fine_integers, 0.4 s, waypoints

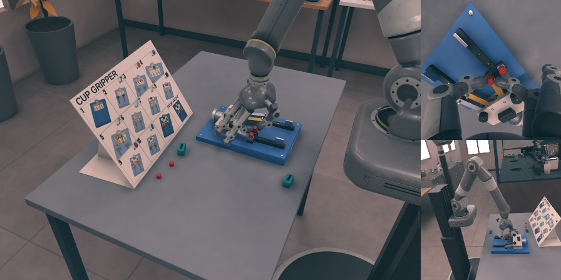R 447 -98 59, 0 0 -100, 72 70 0, 15, tips 0 -21 158, 30 111 168, 0 17 160, -30 111 168. Base. Camera 183 821 750, 33 -72 -61, -91 -42 0
44744,-9761,5884,-12241,-28906,48,1453,0,-2080,15774,3034,11087,16802,0,1704,16029,-3034,11055,16809,0,0,0

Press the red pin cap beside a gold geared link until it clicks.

44442,-9966,7405,-12243,-28904,46,2254,0,-2456,15774,3034,12080,16063,0,2162,16027,-3034,12078,16017,-2,0,1
